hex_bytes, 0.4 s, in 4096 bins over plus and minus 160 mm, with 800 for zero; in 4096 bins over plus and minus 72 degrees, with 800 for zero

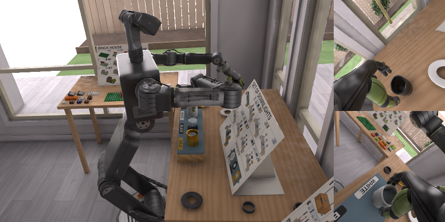R 74 810 1357, 0 100 -2, -17 3 98, 63, tips 15 8 124, 23 85 125, 7 85 126, -10 41 64, -21 39 59. L 351 836 1572, 0 100 0, -97 0 23, 66, tips 15 -7 125, 24 -88 126, 6 -87 126, -10 -40 66, -22 -39 60. Base. Camera 1752, -4 52 85, 100 8 0

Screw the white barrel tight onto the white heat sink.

8017FB7F88087F64715A9800800800800800800800800800800800812800800800800800800800800800516800800800800800800800800800800800800800800800800800800
